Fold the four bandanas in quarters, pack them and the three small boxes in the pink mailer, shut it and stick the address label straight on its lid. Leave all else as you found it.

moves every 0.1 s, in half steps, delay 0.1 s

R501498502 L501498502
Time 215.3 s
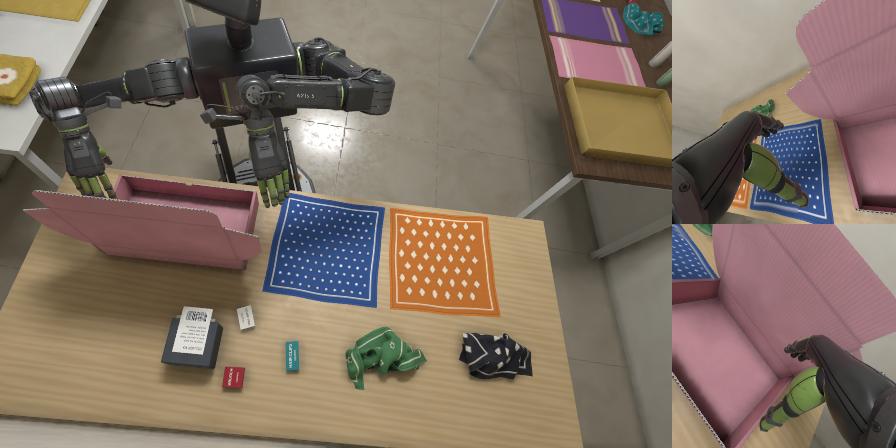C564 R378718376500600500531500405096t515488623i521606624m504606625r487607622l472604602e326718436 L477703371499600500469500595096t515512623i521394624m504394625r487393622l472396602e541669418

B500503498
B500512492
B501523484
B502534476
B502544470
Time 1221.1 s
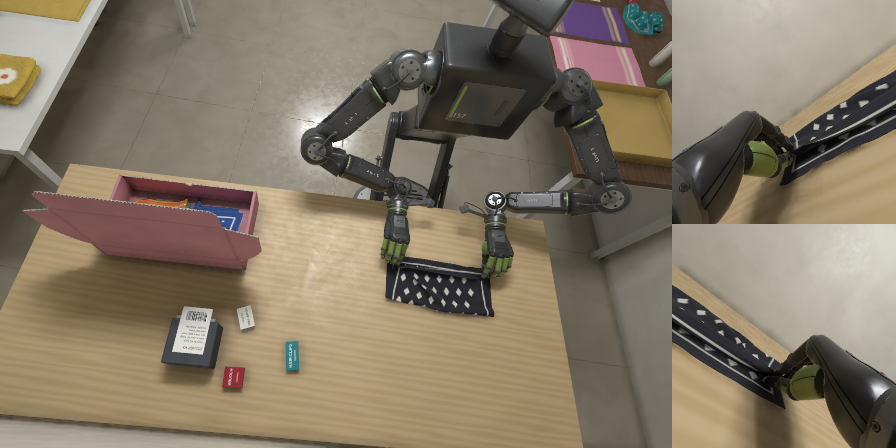C564 R575766347495575434494433426002t515539625i521556627m504556625r487558622l471560610e509722416 L645766339495574433505567574002t516460624i522442626m504443625r487442622l471440610e714709380

Rt500491500i500508499m500509500l501506499 Lt499510500i499493499m500493500r501494500l501494499
Ri500502499m500504500 Lt500503500i499499499
Li500502500
hold
hold
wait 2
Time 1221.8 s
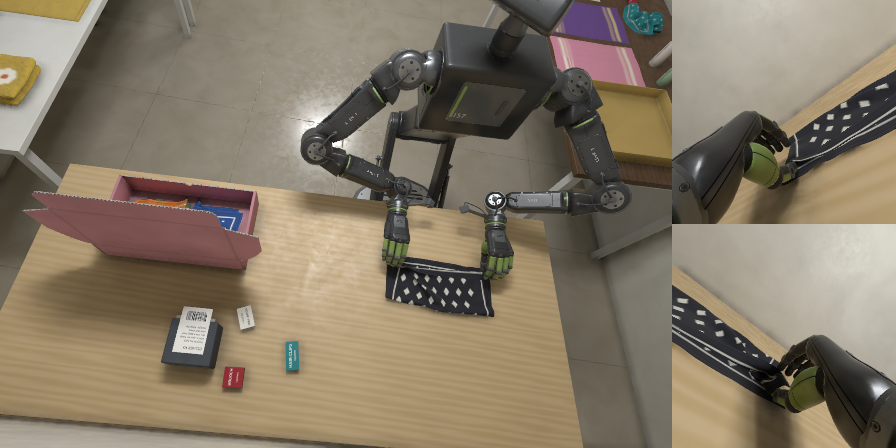C564 R575766347495575434494433426025t515527624i521567625m504566625r487567622l472569609e509722416 L645766339495574433505567574025t515473624i521434625m504433625r488433622l473431609e714709380

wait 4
R497494511500496500500 L503496510502502499500
R495490519503494501500 L510492517502504499500
R490486524504494500500 L513486520504506500500
R488482523506492499500 L514480522506508499500
R485478515510490501500 L516478516508510498500
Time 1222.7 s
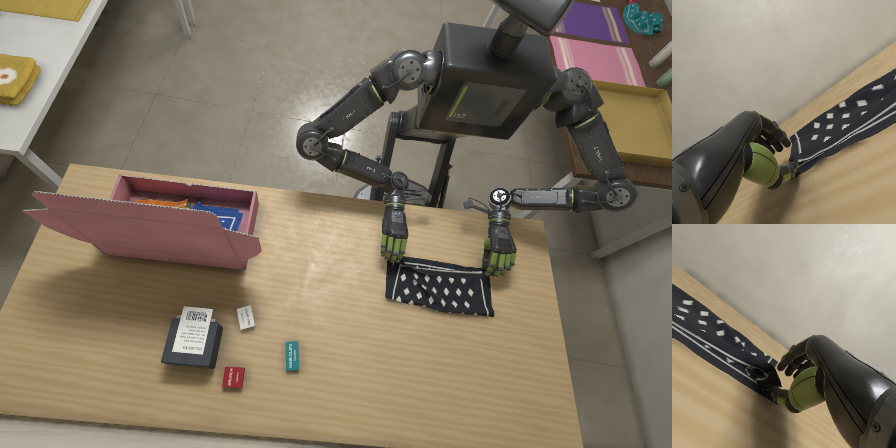C564 R574764352498577436498436423025t515527624i521567625m504566625r487567622l472569609e504718419 L647764343492577436509564576025t515473624i521434625m504433625r488433622l473431609e719706382

R486476508510490501500 L517476509511510499500e539470517
R486472503512492500500 L516474507512510498500e544472526
R488470502513492502500 L516470507512510498500
R488468502513490502500 L515468506512510498500
R486468503513490499500 L514468504512510498500
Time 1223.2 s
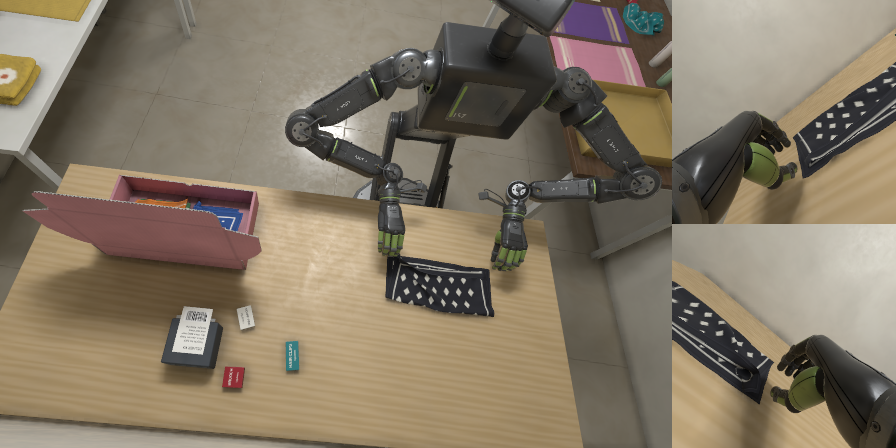C564 R570758353502583444505444417025t515527624i521567625m504566625r487567622l472569609e498709421 L651757345489583445517556581025t515473624i521434625m504433625r488433622l473431609e728699387

R486464503513490499500 L514464504512510498500
R488462502512490500500 L514462504511510496500
R489458501512490500500 L514460501511510496500
R491458500512492500500 L513460499511510499500
R491466500510494501500 L510466501509508500500
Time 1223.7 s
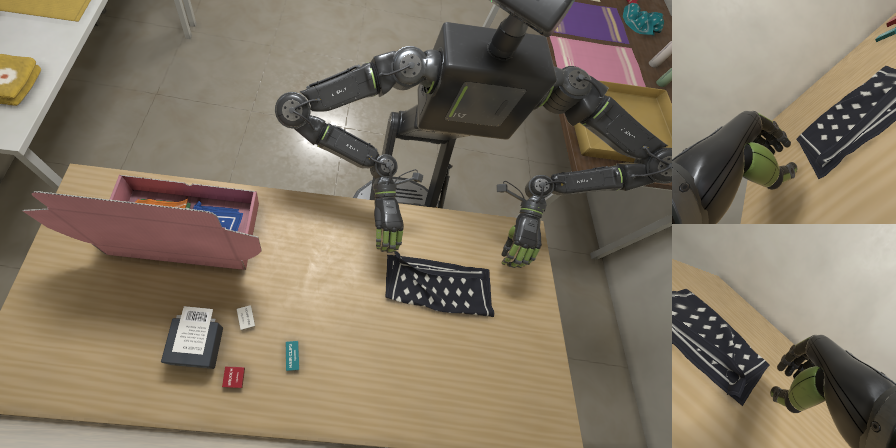C564 R567747354507589455514455412025t515527624i521567625m504566625r487567622l472569609e491695426 L655747345486589457527545585025t515473624i521434625m504433625r488433622l473431609e738685394

R494476501507494501500 L507476501506504499500
L503486501
R500494500
hold
R501498502
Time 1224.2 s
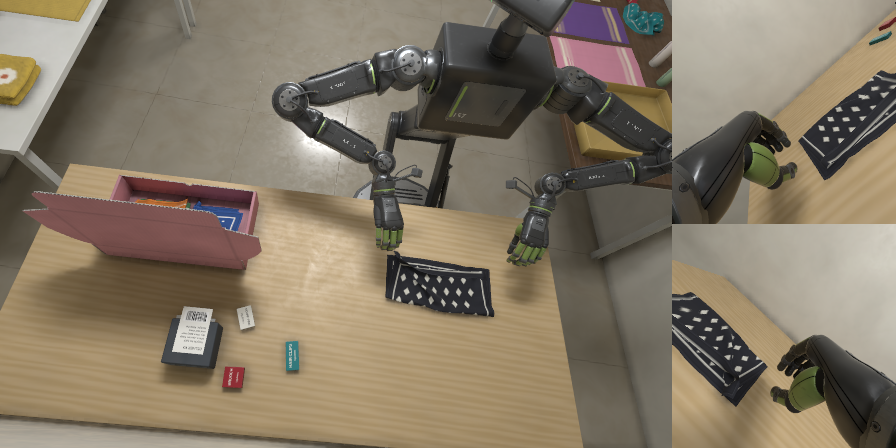C564 R566744354508591459517458411025t515527624i521567625m504566625r487567622l472569609e490692427 L656744345486590460529543586025t515473624i521434625m504433625r488433622l473431609e740682396

Rt500497500i500503500m500503500r500503499l500503500 L501500502t500496500i500505500m500505500r500505500l500505500
R503498501503494501500 L496504497503498498500e488492482
R504498500506486503500t500498500i500502500 L488506491508496498500t500496500i500505500m500505500r500505500l500505500e479494470
R505500497507478505500 L481508483512492498500t500496500i500504500m500504500r500504500l500504500e469496460
R507500496510474506500e496476497 L476514481516490496500m500503500e464494451
R509500495512472505500e498474492 L477516479516490496500t499500500i500501500m501500500e458494453
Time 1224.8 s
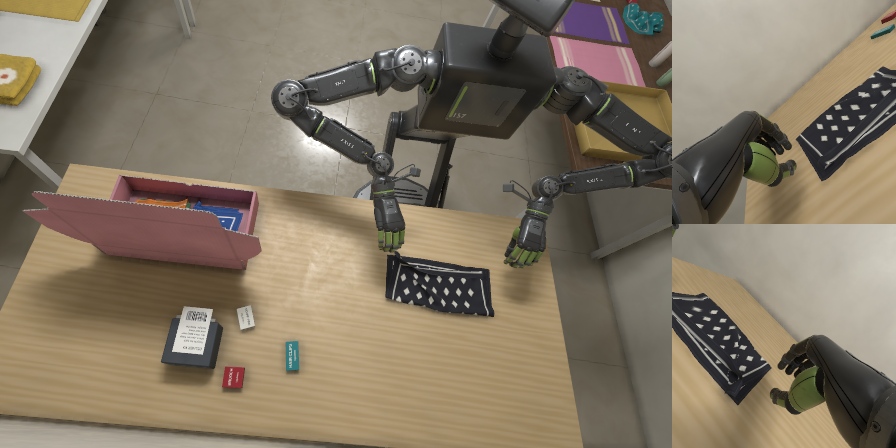C564 R567744354510592463526462412030t515524624i521569625m504569625r487569621l472572609e489690428 L653746343488593465527537589014t515468624i521440626m504439625r488439622l473437609e736681390

R510500494510470506500 L479516479516490496500t500495499i500504499m500502500
R511502496510470506500 L481516483516490496500t500498500i501500500m500501500
R511502496511470503500 L482514485516490496500t500496499i500502499
R511504496511472503500 L485514485516488496500t500501501i500498500
R511504496510472506500 L486516487516488496500
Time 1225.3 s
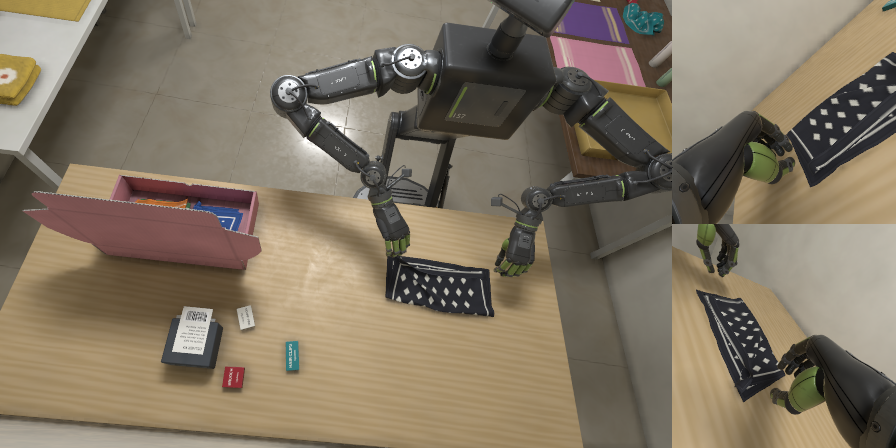C564 R570745352514596476552472419030t515524624i521569625m504569625r487569621l472572609e489684424 L647751338495598479519521596008t515464624i521442625m504441625r488441622l473439609e725680379

R511504496511470508500 L490516490514492497500
R512504498508470507500 L493516492511494499500
R514504497507470508500e515464457 L494518494508494498500
R514506497508470510500 L494518494506496499500
R514508497506470510500 L494518494504498500500
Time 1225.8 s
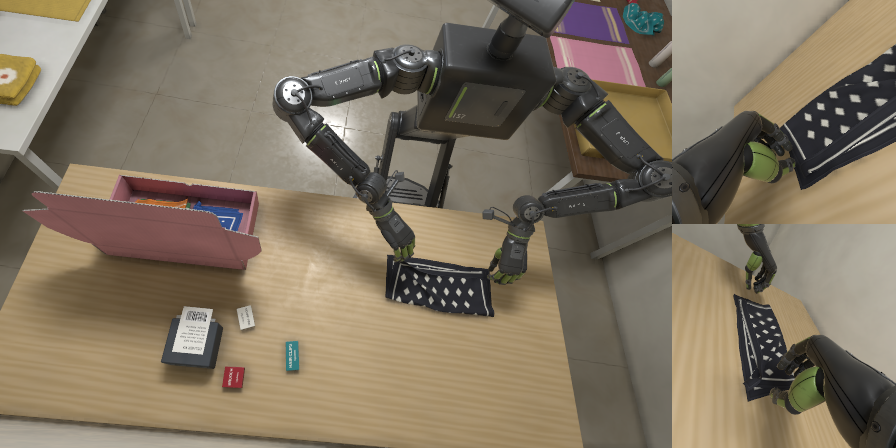C564 R574748351512599489576483437030t515524624i521569625m504569625r487569621l472572609e494674412 L644757335499600492511508599009t515466625i521441625m504441625r488441622l473439609e717681373

R512510498506472510500 L495518496504498500500
R512512498506472510500 L496518497504498500500e486504492
R513512499506470510500 L496516497504496500500
R515514498508470510500 L498516497504496500500
R515514498507472508500 L497518499504498500500
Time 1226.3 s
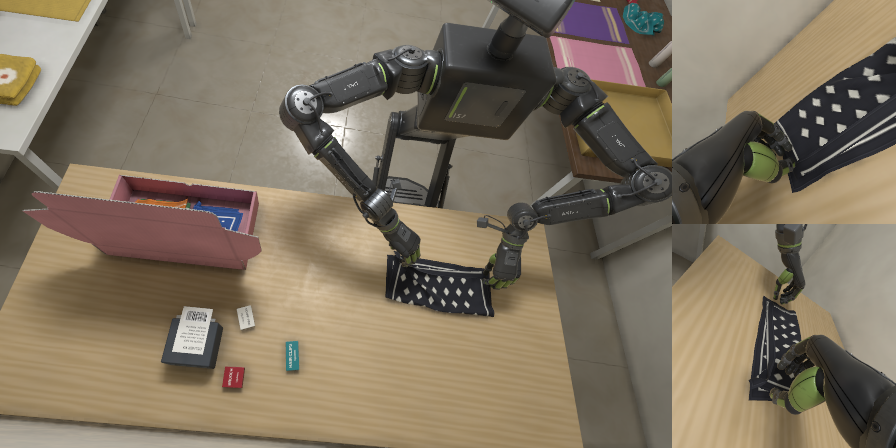C564 R576751350504600497592495460030t515524624i521569625m504569625r487569621l472572609e499674402 L643762334499600497508503600009t515466625i521441625m504441625r488441622l473439609e714683371

R512510500504476507500 L500514500504498500500
R508506502503484505500 L501508502
R505502502502492503500 L501502502
L499500503500500500500
hold
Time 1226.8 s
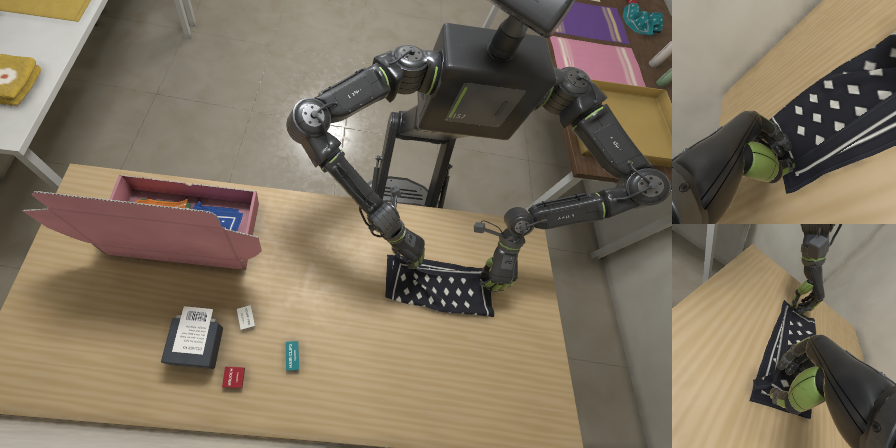C564 R579754350500600501597500475030t515524624i521569625m504569625r487569621l472572609e502675398 L643766333500600499507501600009t515466625i521441625m504441625r488441622l473439609e713684371

L501498502
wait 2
L501500502
L501502502
L501502502
L501502502
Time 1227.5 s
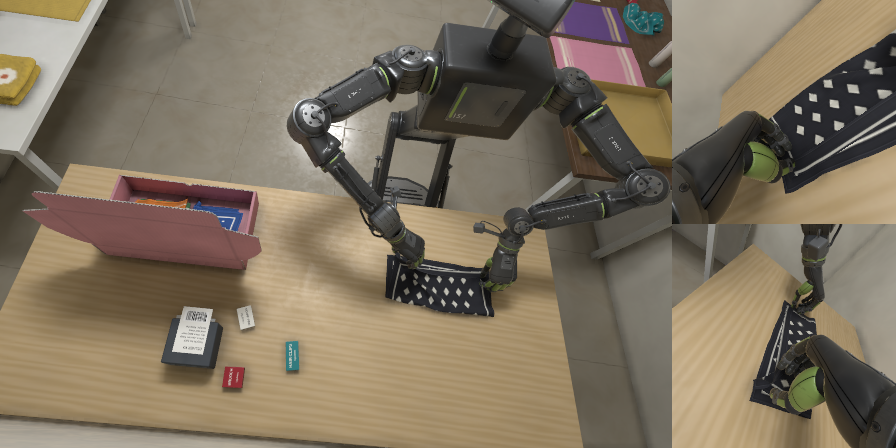C564 R579754350500600501597500475030t515524624i521569625m504569625r487569621l472572609e502676398 L643766334500600500507500600009t515466625i521441625m504441625r488441622l473439609e713685371

L501502502
L501502502
hold
hold
hold
L502506503502500499500
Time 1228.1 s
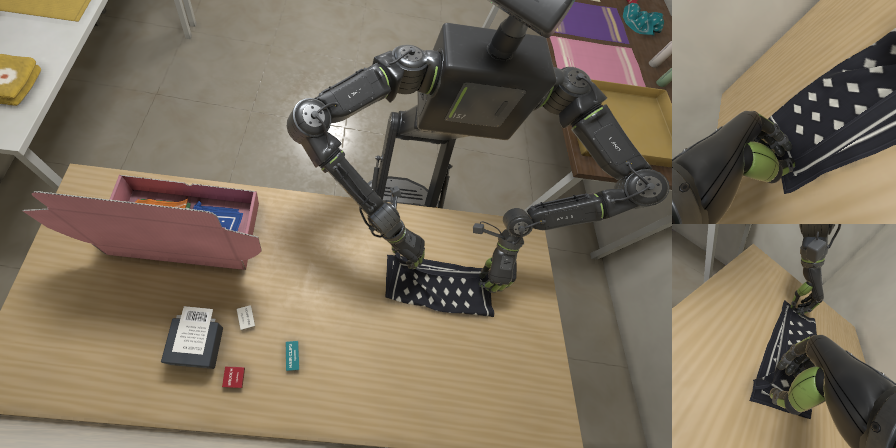C564 R579754350500600501597500475030t515524624i521569625m504569625r487569621l472572609e502676398 L643767333500600500507500600009t515466625i521441625m504441625r488441622l473439609e713685371

L502512503504502500500
L501508502
L501502502500500500500
hold
hold
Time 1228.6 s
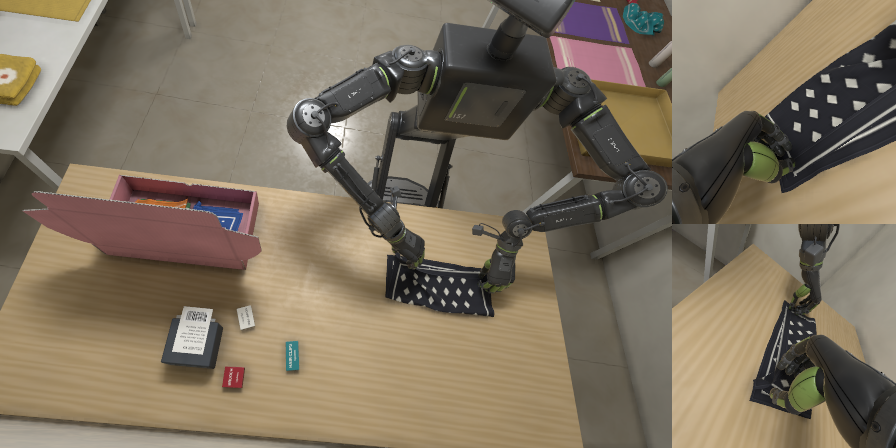C564 R578754350500600501597500475030t515524624i521569625m504569625r487569621l472572609e502676398 L643769334500600501508499600009t515466625i521441625m504441625r488441622l473439609e712686371

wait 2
L501500502
hold
L501502502
hold
L499502503
hold
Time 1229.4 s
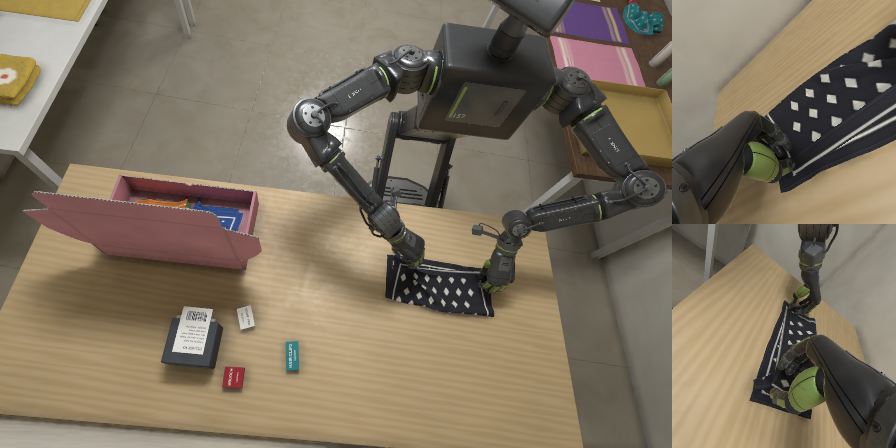C564 R578754350500600501597500475030t515524624i521569625m504569625r487569621l472572609e502675398 L643769334500600501508499600009t515465625i521441625m504441625r488441622l473439609e712686371

L501502502
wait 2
L502502503t501511499i500489500m500488500r500491500l500489500
L501502506t501527498i500477500m500473499r500478500l500477500
L502502508t501537497i500468499m501470499r500478500l500474500
L503502510t501535497i500469498m501472498l500484500
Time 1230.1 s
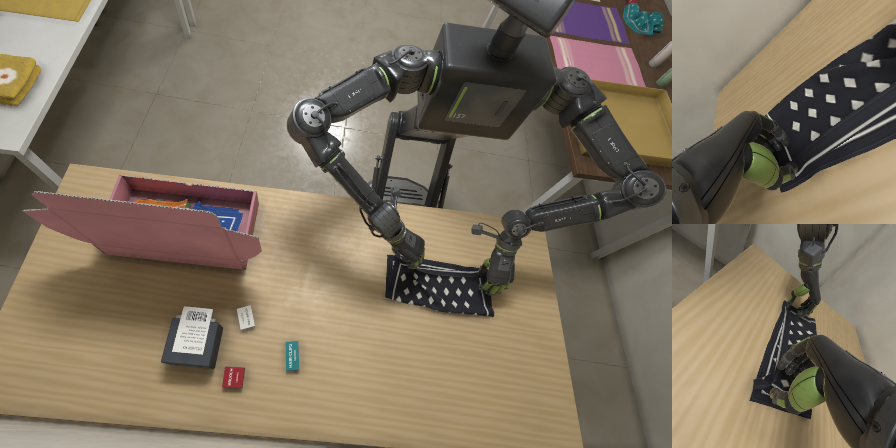C564 R578754350500600501597500475030t515524624i521569625m504569625r487569621l472572609e503676398 L643769334500600501508499600053t516488624i521422625m504419624r488422622l472417610e712687371

L503502510t500512499i500477497m501479497r500489499l501495499
L502500508t500495502i500487498r500493500l500498499
L502500508t499490502i500505501m500494499
L502500508t499494502i500511503m499506503
L500500509i500512502m499512503l500499500
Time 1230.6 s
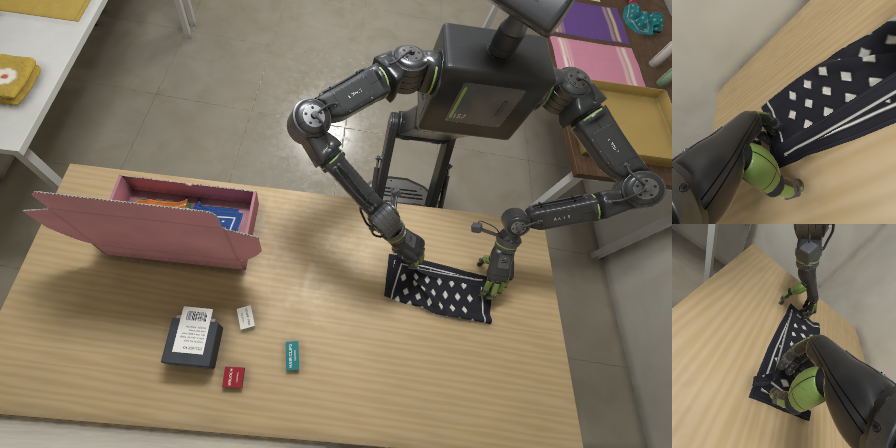C564 R579754350500600501597500475030t515524624i521569625m504569625r487569621l472572609e502676398 L643770336500600501508499600078t515495624i521405624m505400622r488412622l472410609e713687371

L501504511500500500500i500509502m499512503
L501506511i500507501m500510502
L502504512m500508502
L502504512m500507501
L504506511
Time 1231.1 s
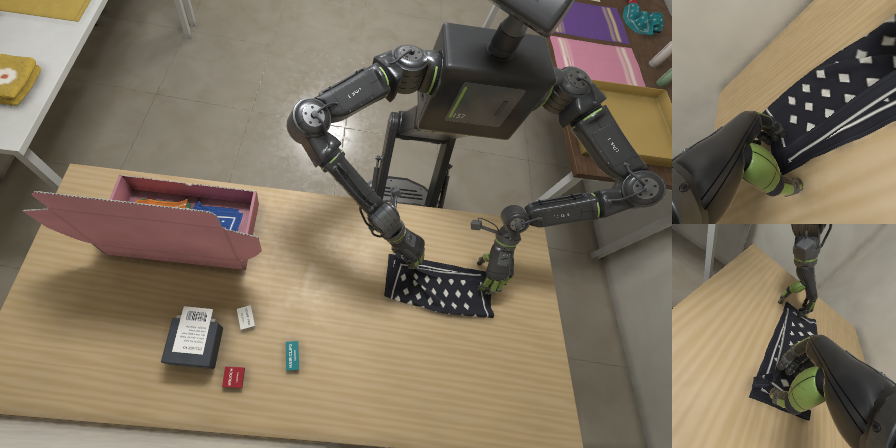C564 R578754350500600501597500475030t515524624i521569625m504569625r487569621l472572609e502676398 L643769337500600500508500600067t515495625i521414626m504412625r488411622l472410609e713688372

L504506511i500498500
R501498502 L502504512
L502504512
L502504512
L504504511m500502500
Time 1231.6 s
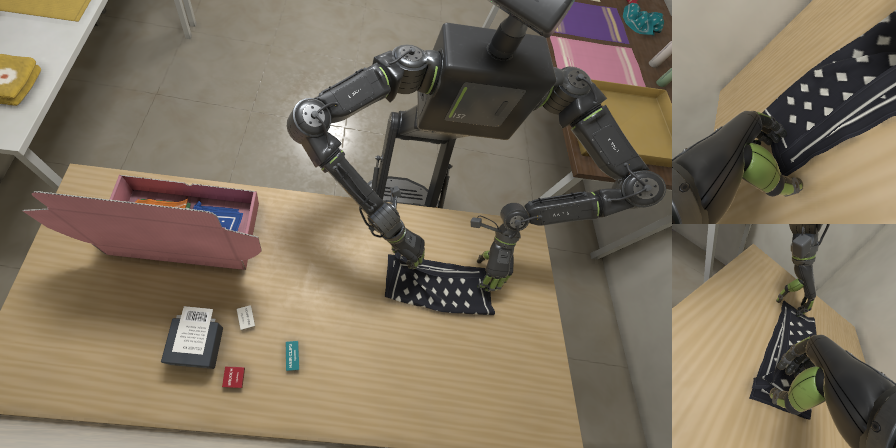C564 R578754350500600501597500475030t515524624i521569625m504569625r487569621l472572609e503676398 L643769339500600500508500600066t515495625i521413626m504414625r488411622l472410609e714688372

L504504511m500501500
L503502510
L502502508
hold
Lm499500501
hold
Li501499499
hold
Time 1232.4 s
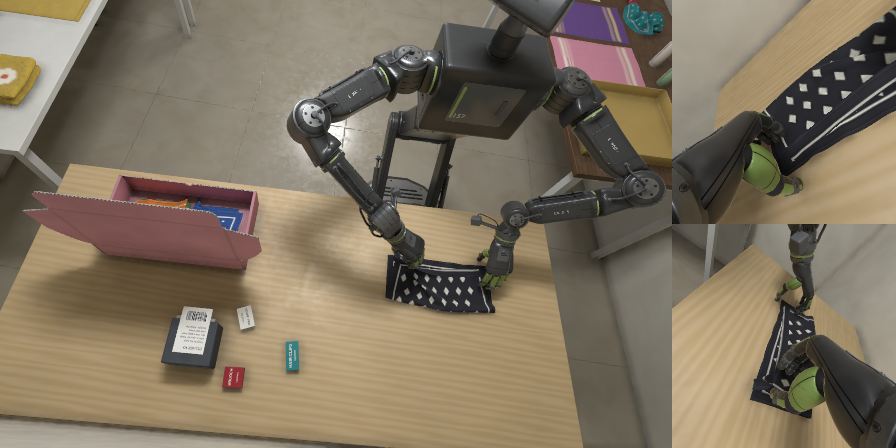C564 R578754350500600501597500475030t515524624i521569625m504569625r487569621l472572609e502676398 L643769341500600500508500600067t515495625i521412625m503413626r488411622l472410609e714688372

R501502502 Lm500499500
R501508502498498501500
R502516503498496501500e507504492
R504522503500496500500
R504526503500494500500 Lm501500500
R502528503500494500500 Li499500501
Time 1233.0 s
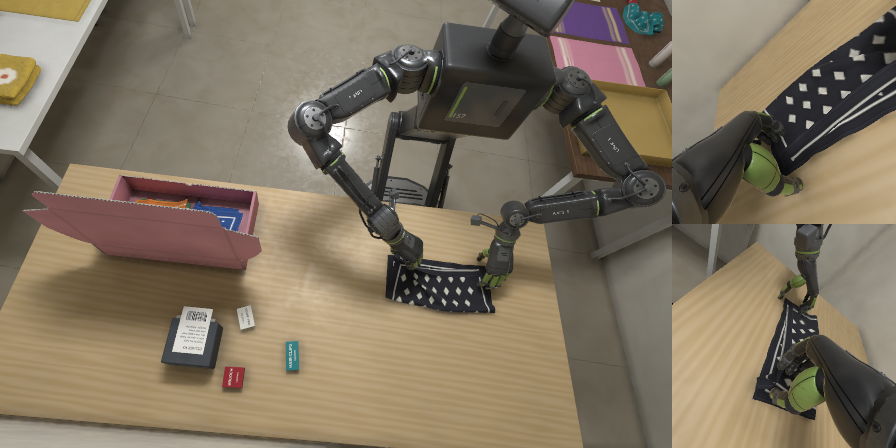C564 R579758350500600500598501478030t515524624i521569625m504569625r487569621l472572609e504678397 L643769341500600500508500600068t515495625i522412625m504413625r488411622l472410609e714688372

R502528503500494500500
R505528504500494500500 Lm500499501
R502526503500496500500 Li500501500
R502518503500496500500
R501510502
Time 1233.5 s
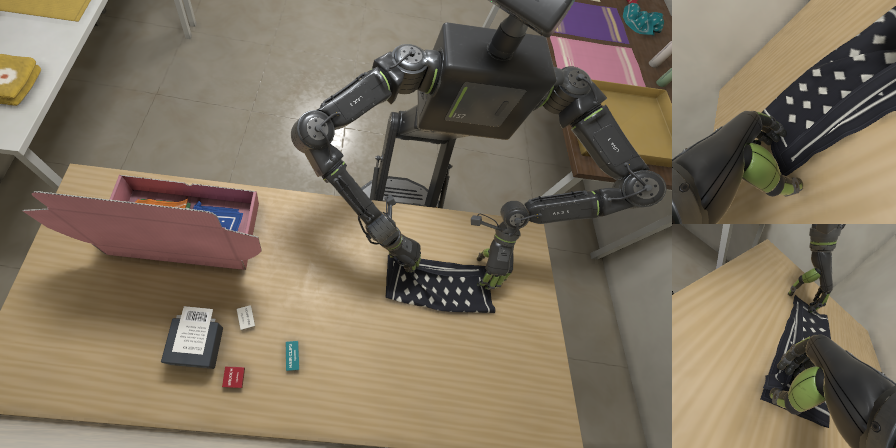C564 R579766350500600501598500483030t515524624i521569625m504569625r487569621l472572609e505683396 L643769341500600500508500600067t515495625i521412626m504413625r488411622l472410609e714688372

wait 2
R501498502
hold
Rt500505500i500495500m500495500r500496500l500495500
hold
Rt500505500i500495500m500495500r500496500l500495500 Lm500498501
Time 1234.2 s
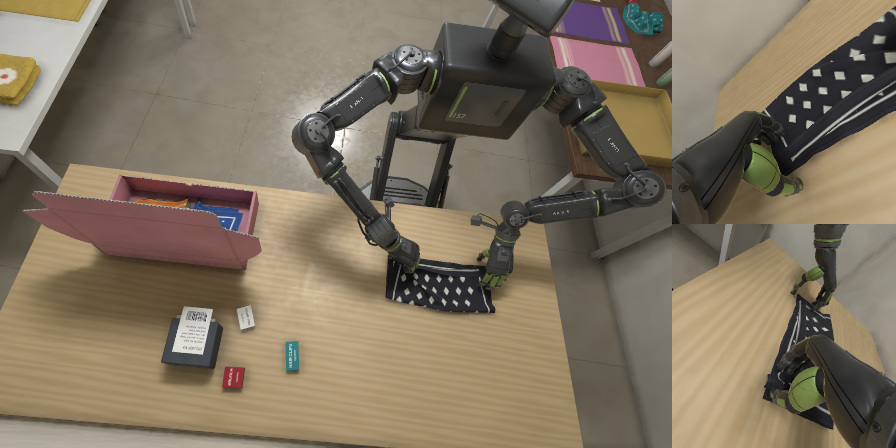C564 R579767351500600501599500484023t515528624i521566625m504566625r487567621l472568609e505684395 L643769341500600500508500600067t515495625i521412626m504413625r488411622l472410609e714688372

Rt500504500i500495500m500495500r500496500l500495500
Rt500504500i500495500m500495500r500496500l500495500
Rt500504500i500495500m500494500r500496500l500495500
Rt500504500i500495500m500494500r500496500l500495500
Rt500504500i500495500m500494500r500496500l500495500
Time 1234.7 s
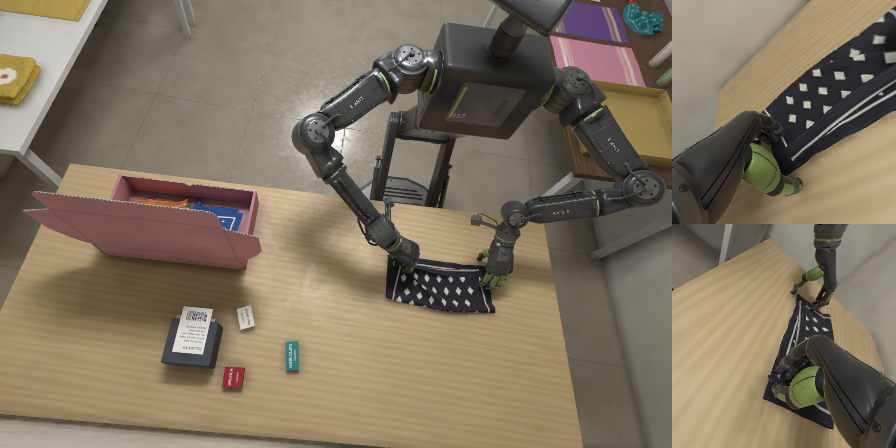C564 R579767351500600501599500483010t516534624i521558626m504558626r487561621l472561609e505684395 L643769341500600500508500600067t515495625i521412626m504412625r488411622l472410609e714688372

Rt499504500i500494500m500494500r500496500l500495500
Rt499505500i500494500m500493499r500496500l500495500
Rt500505500i500494500m500494500r500496500l500495500
Rt500505500i500494499m500494500r500495500l501495500
Rt500506500i500494499r500495500l501495500
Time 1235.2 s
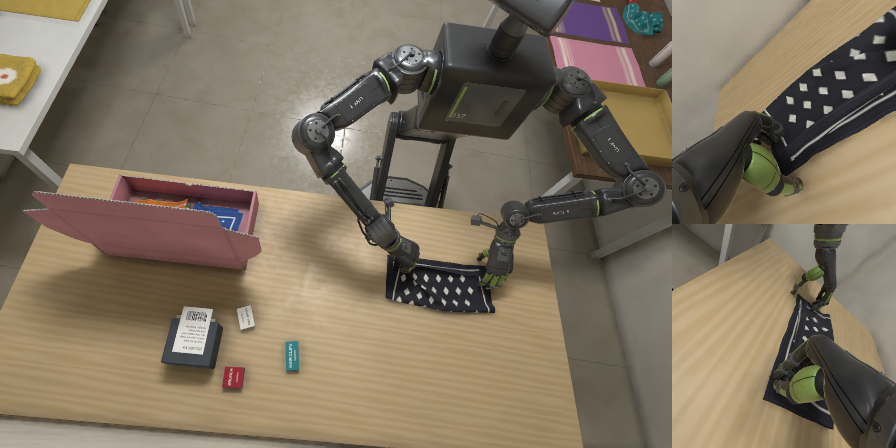C564 R579767351500600501599500483000t515537625i521551626m503550626r487554621l472553609e505684395 L643769341500600500508500600067t515495625i521412626m504412625r488411622l472410609e714688372

Rt500508499r500495500l500496500
Rt501510497i499494498m501496498r501494500
Rt502516494i498491497m501495497
Rt503521492i498488495m501493496 Lm499498500
Rr500499500 Lt500499500m499500500r500506500l500506500
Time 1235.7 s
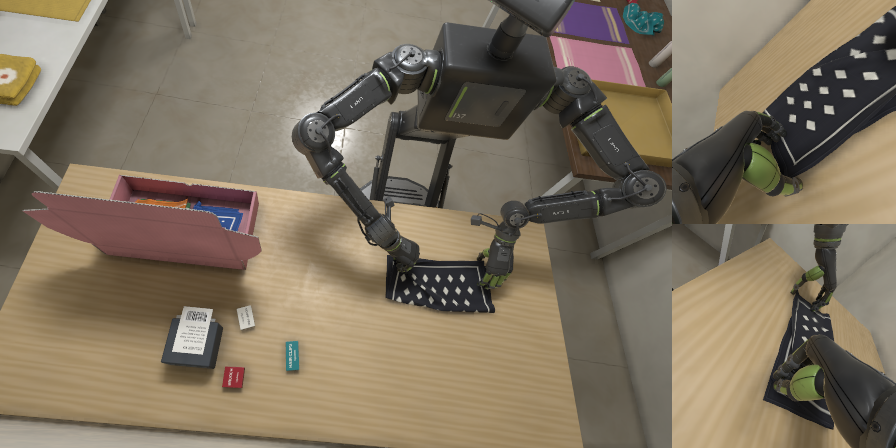C564 R579767351500600501599500483000t514538625i521550626m504548626r488547621l472549609e505684395 L643769341500600500508500600067t515495625i521412626m504412625r488411622l472410609e714688372

Rm501494497 Lt501494500i500503500m500502500
Lt501489500i500505500m500503500l500504500
Li500505500m500504500r500502500l500501500
Lt500495500i500504500m500505500r500504500l500503500
Li500504499m500505500r500506500l500505500
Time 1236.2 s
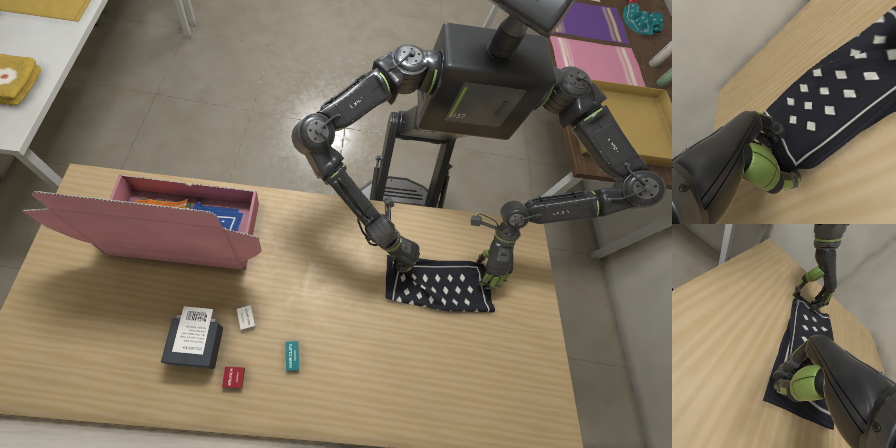C564 R579767350500600501599500484000t514538625i521550626m504548626r488547622l472549609e505684395 L643769341500600500508500600054t516485625i521416626m504415625r488418622l473416609e714688372

Lm500505500r500506500l500506500
Li500503500m500504500r500505500
Lm500503500l500504500
Li500502501m500503501r500503500
Li500502500l500502500
Lm500502500l500502500
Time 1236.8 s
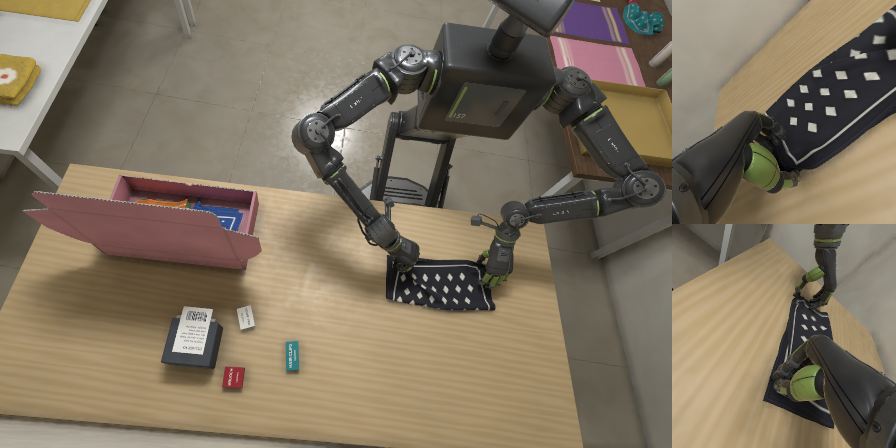C564 R579767351500600501599500483000t514538625i521550626m504548626r488547622l472549609e505683395 L643769341500600500508500600048t516484625i521422625m504421625r488427622l473425609e714688372

Li500502500m500502500r500502500
Lm500502500l500502500
hold
Lm500502500
hold
R501494502 Li500502500
R499488503 Lr500501500l500501500
R497480504 Lt500499499
R496478505
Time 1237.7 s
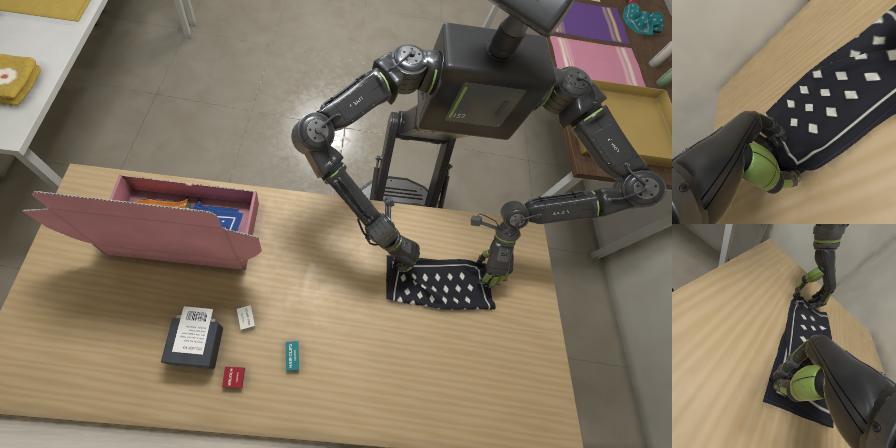C564 R579766351500600501599500484000t514538625i521550626m504548626r488547622l472549609e505683396 L643769341500600500508500600046t516484625i521422625m504424625r488429622l473427609e714688372

R496476505e492482507 Lm500501500
R497476506
R497480504
R497488504
R499492503
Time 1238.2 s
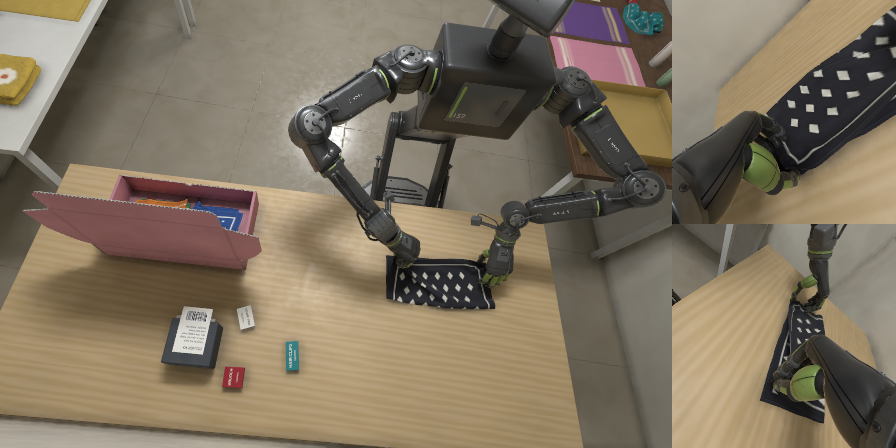C564 R578761351500600500599500483000t514538625i521550626m504548626r488547622l472549609e503679398 L643769341500600500508500600045t516483624i521423625m504424625r488429622l473427609e714688372

hold
hold
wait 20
R497500502
R491504500
R488508500
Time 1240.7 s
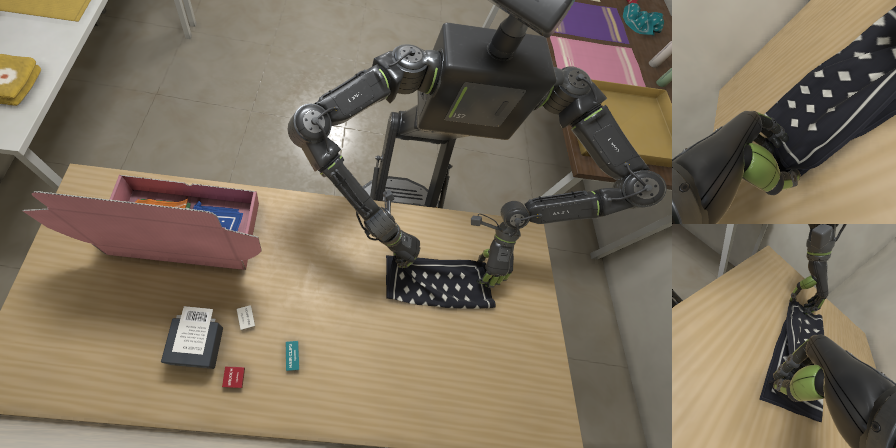C564 R577760352500600501599500484000t514539625i521550626m504548626r488547622l472549609e503679398 L643769341500600500508500600045t516483624i521423625m504424625r488429622l473427609e714688372

R487510498
R489510497
R492512498
R495514498
R499516498
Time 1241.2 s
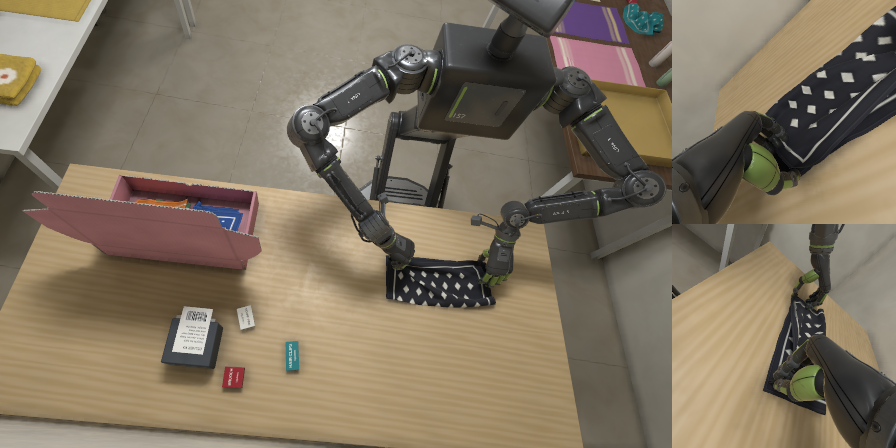C564 R574764351500600500599500484000t514539625i521550626m504548626r488547622l472549609e502682399 L643769341500600500508500600045t516483624i521423625m504424625r488429622l473427609e714688372

R500512500
R500508500
hold
hold
hold
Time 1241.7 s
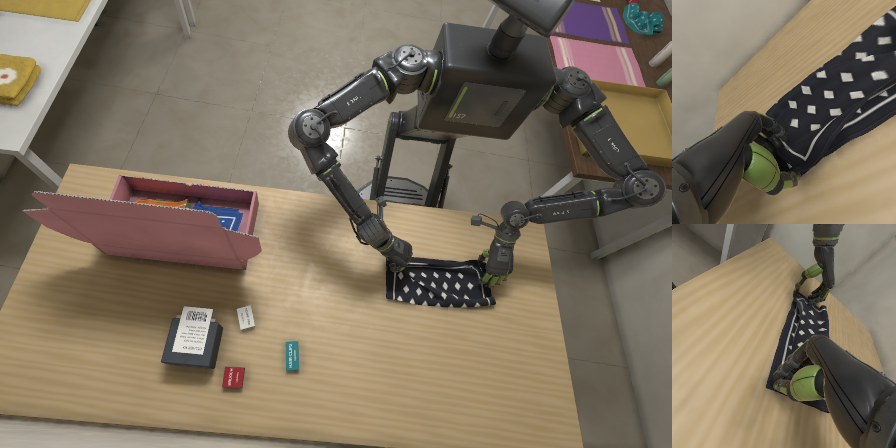C564 R574767350500600500599500484000t514539625i521550625m504548626r488547622l472549609e503684398 L643769341500600500508500600045t516483624i521423625m504424625r488429622l473427609e714688372

Rt503520493i499489496m500495497r500501500
Rt502511495i499497498m500501498r499506501l499505501
Rt501497498i500509500m500514501r499513501l499513501
Rt501488499i500516500m500516499r500515500l500521501
Rt502486500i499516501m500512499r500517501l501514499
Ri499511500m500509499r501510499
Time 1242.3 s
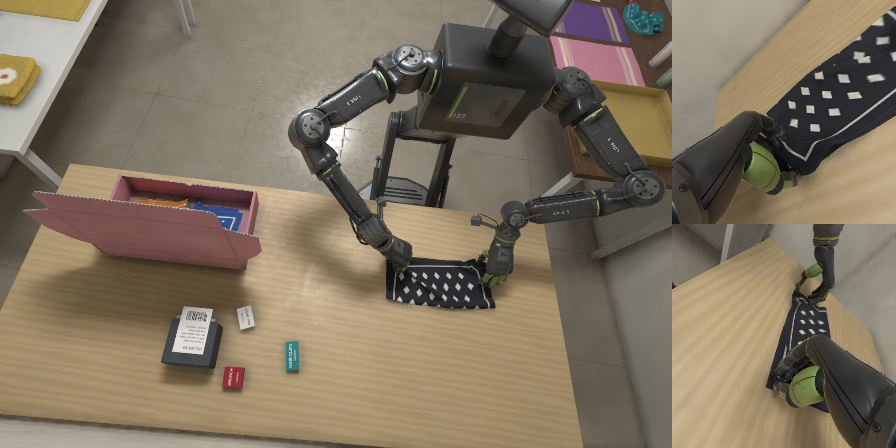C564 R574767350500600500599500484018t515530624i521563626m504563625r487563622l472567610e503684399 L643769341500600500508500600045t516483624i521423625m504424625r488429622l473427609e714688372

Rt500496500m500505500l501502499
Ri500501499
hold
Rl500501500
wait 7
R499490503 L504496503
R497480504 L504488503
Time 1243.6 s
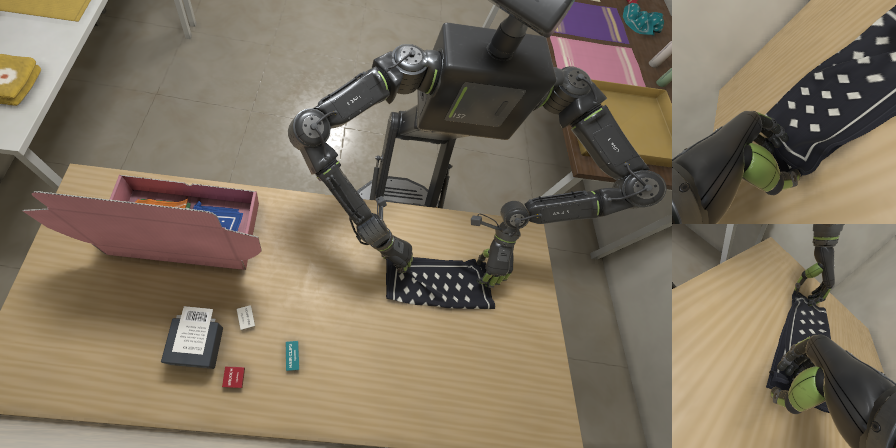C564 R574767350500600500599500483027t515526624i521568625m504568625r488568621l472570609e503684399 L643769341500600500508500600045t516483624i521423625m504424625r488429622l473427609e714688372

R497470504 L504476503
R497466504 L503468501t499510501i500489500m500488501r500483500l500483500
R499466503e497478502 L502468499498510501500t499511501l500485500
R503468501500498500500 L501468497496520500500t500509500i500491500m500490500
R507470501 L500468496496524500500r500495499l501497500
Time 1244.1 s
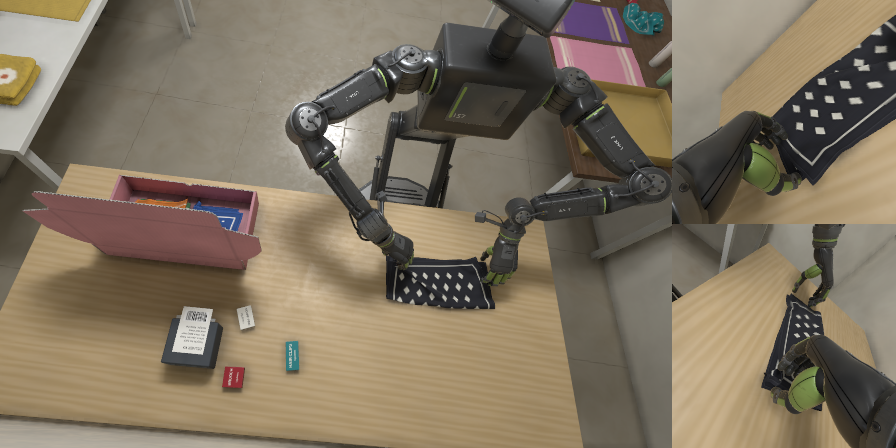C564 R573760351500600500599500484027t515526624i521568625m504568625r488568621l472570609e501680400 L644764341500600500511500599060t515491625i521415626m504416626r488417622l472414610e717685373

R512470500500498500500 L497468490497526502500l500499500
R513472499 L495468487497526502500e513468507
R518474499500498500500 L493468483497526502500l500499500
R520476498 L491468480497526502500
R521478497500498500500 L490470478497524502500l500499500
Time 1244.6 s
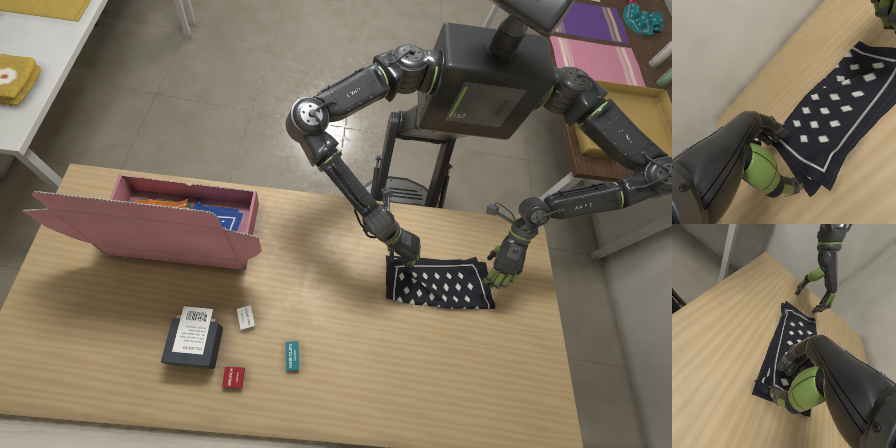C564 R576752350500600500599500486027t515526624i521568625m504568625r488568621l472570609e502676399 L642754337498600496537504593067t515494624i521413626m504412625r488412621l473410609e721676376

R520482498 L492474482497518502500
R513488499500498500500 L496484489497512502500
R507494501 L497490495498508501500
hold
R501498502
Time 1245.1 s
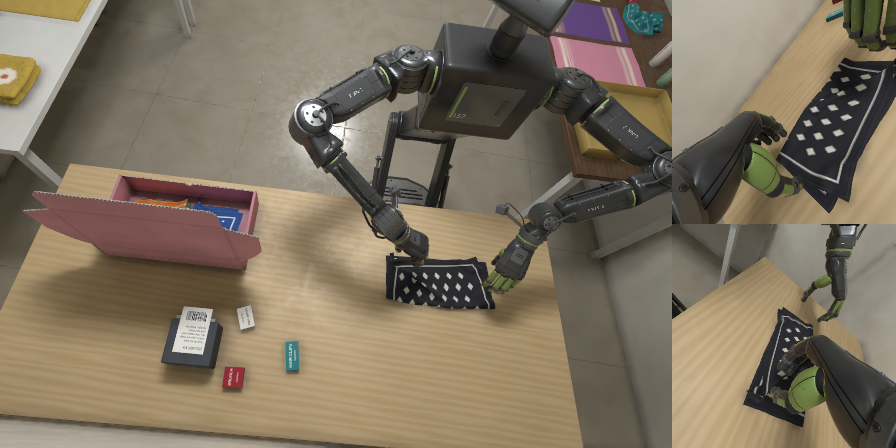C564 R580749349500600500599501487027t515526624i521568625m504568625r488568621l472570609e503675397 L640750333497600495549506587067t515494624i521413626m504412625r488412621l473410609e722673376

hold
R500498500t500505500i500495500m500494500r500495500l500495500 L500500504t500493500i500505500m500506500r500506500l500505500
R496502493t500502500i500498500m501500500 L499502514497500502500t500487500i500511500m500512500r500512500l500511500
R492506486t501506499i500498500m500499500r500495500l500495500 L498506526491500505500i500511500m500512500r500512500l500511500
R490512478t500504500i500496500m500495500r500496500l500495500 L499512539486500508500t500489500i500511500m500512500r500512500l500511500
R487518473500498500500i500496500m500495500r500496500l500495500 L497516548484500509500t500491500i500512500m500511500r500511500l500511500
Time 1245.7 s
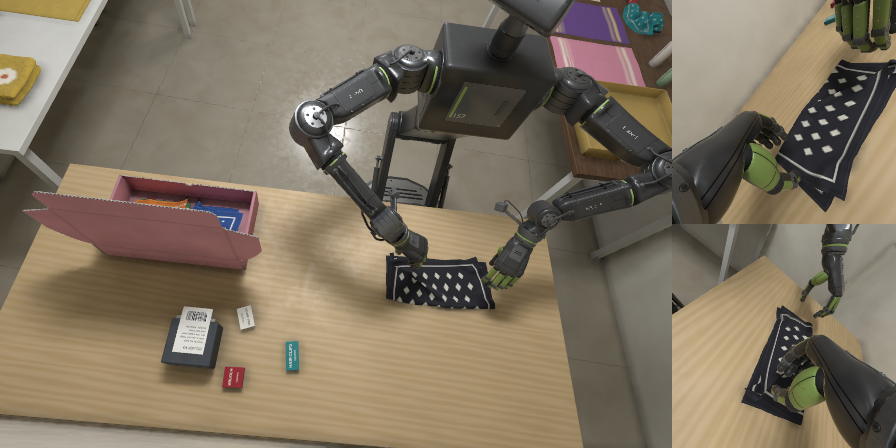C564 R578750347500600501599500487020t515530624i521565625m504566625r488563621l472565609e504676396 L640751336494599490549511587044t515482624i521423626m504424625r488423621l473422609e725678378

R487520473i500496500m500495500r500496500 L496518546483500510500t500491500i500506500m500505500r500505500l500504500e514546517
R488522475t500503500i500496500m500496500 L496520539483500510500t500498500i500505500m500504500r500504500l500504500
R490524478t500503500i500496500 L498524533483500510500t500497500
R492526482i500499500m500499500 L498524526483500510500t500498499i500504499m500503499
R494528485498498501500t500508498i500496499m500498499e514516488 L500524521487500510500t500498500i500501500m500501500
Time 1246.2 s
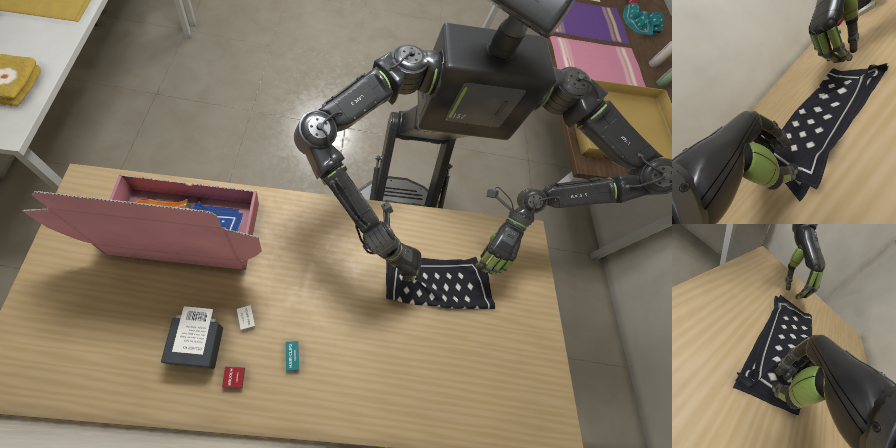C564 R575757339500600501599500488008t515535624i521558625m504558625r488558621l472560609e507682393 L639757346486596474547529583026t515474624i521433626m504433626r488432621l473431609e729691384

R494528485t500501500i500499500m500499500e514512488 L501526513490500508500
R494532490t500506498i500496499m500497499 L500528509493500504500i500499500
R496534493t500499500i500501500m500500501 L499530507
R497526495t500498501m500501500 L499524503
R499518498i500502501 L501516502
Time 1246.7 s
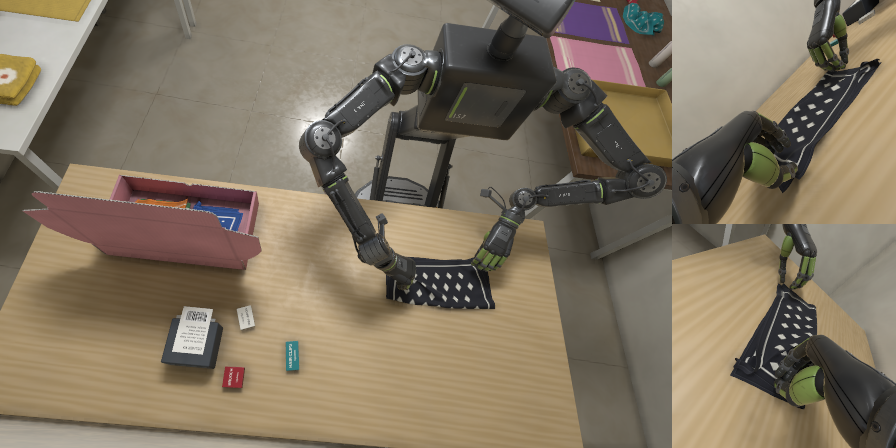C564 R574766335500600500599500489002t515540623i521556624m504557625r488558621l472560609e510687391 L639765348482593468545537581024t515473624i521434625m504433626r488433621l473431609e728699387

L501508502
R501500502
hold
hold
hold
R499500503 L501502502e494496494
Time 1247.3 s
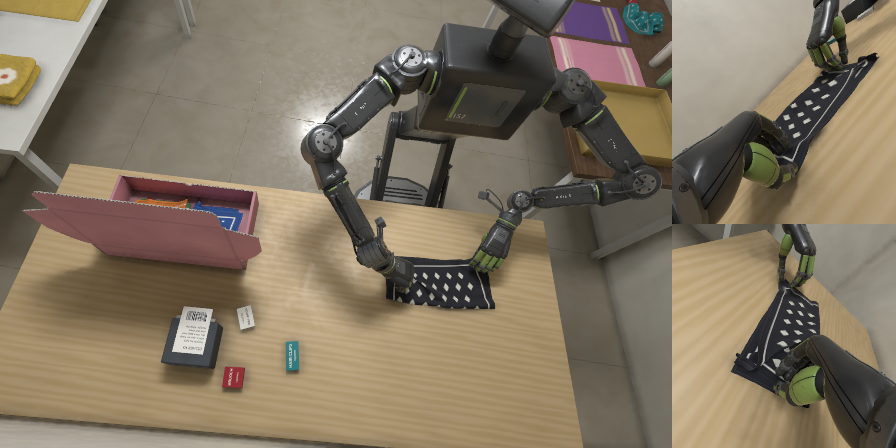C564 R574768335500600500599500489006t515537624i521557625m504558625r488558621l472560609e511688391 L639767348482593468545537581024t515473624i521434625m504433626r488433621l473431609e728699387

R499504503 L501506502
R501504502 L500508500
R501504502 L499508503
L501506502
hold
